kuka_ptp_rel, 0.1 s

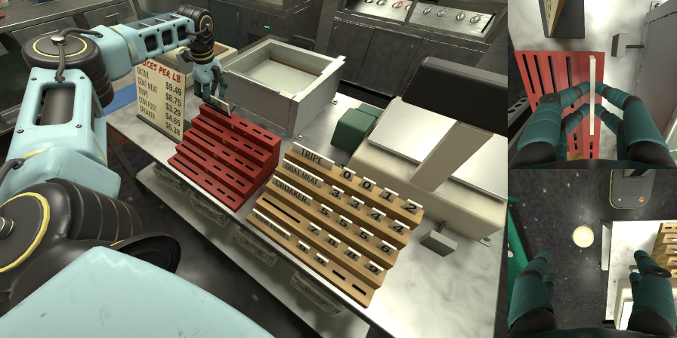R joints 10 117 2 106 -60 95 105, 375 -424 340, 0 0 -100, 0 100 0, 112, tips 19 -66 131, 19 66 131, -19 66 131, -19 -66 131. L joints 109 67 -116 62 -81 79 -5, 526 547 187, 12 4 -99, 99 1 12, 0, tips 19 8 130, 19 -9 130, -19 -9 131, -19 8 131. Torso joints 804. Base. Head 39 50. Camera 113 49 599, 50 40 -77, 63 -78 0

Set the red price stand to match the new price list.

L: PTP_REL {A1 -0.29, A2 -0.39, A3 -0.02, A4 -0.32, A5 0.14, A6 0.11, A7 -0.21}
L: GRIP(0.0)
